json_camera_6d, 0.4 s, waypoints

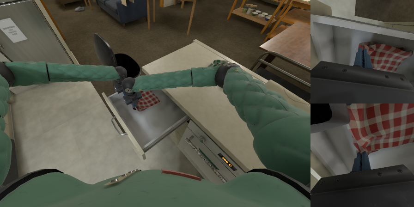R -145 14 891, 0 57 82, 83 -46 32, 3. L -217 -64 948, 0 57 82, 83 -45 32, 3. Base. Head 0 55. Camera 1582, 0 -57 -82
{"right": {"position": [-0.145, 0.014, 0.891], "rotation": [-0.556, -0.682, 0.475, 0.831, -0.457, 0.316], "gripper": 0.003}, "left": {"position": [-0.217, -0.064, 0.948], "rotation": [-0.552, -0.685, 0.475, 0.834, -0.453, 0.315], "gripper": 0.003}, "base": [0.000, 0.000, 0.000], "head": [-0.002, 0.959]}

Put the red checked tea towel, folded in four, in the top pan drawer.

{"right": {"position": [-0.150, 0.021, 0.893], "rotation": [-0.557, -0.683, 0.473, 0.831, -0.457, 0.317], "gripper": 0.000}, "left": {"position": [-0.223, -0.057, 0.950], "rotation": [-0.552, -0.686, 0.474, 0.834, -0.453, 0.316], "gripper": 0.000}, "base": [0.000, 0.000, 0.000], "head": [-0.002, 0.959]}
